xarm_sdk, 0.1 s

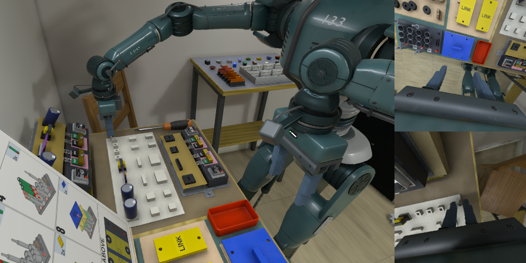R 599 -239 38, 0 0 -100, 0 -100 0, 17. L 329 274 216, 0 0 -100, 0 -100 0, 62. Base. Camera 609 520 534, -32 -76 -56, -94 35 6
right.set_servo_cartesian([599.1, -238.9, 38.2, -179.9, -0.3, 0.1])
right.set_gripper_position(133)
left.set_servo_cartesian([329.1, 274.2, 216.1, -180.0, 0.1, 0.3])
left.set_gripper_position(481)
base.move(0.0, 0.0, 0.0)

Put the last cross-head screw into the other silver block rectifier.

right.set_servo_cartesian([599.1, -238.7, 37.1, -179.9, -0.2, 0.2])
right.set_gripper_position(56)
left.set_servo_cartesian([329.3, 274.3, 216.0, -179.9, 0.2, 0.3])
base.move(-0.2, -0.1, 0.0)
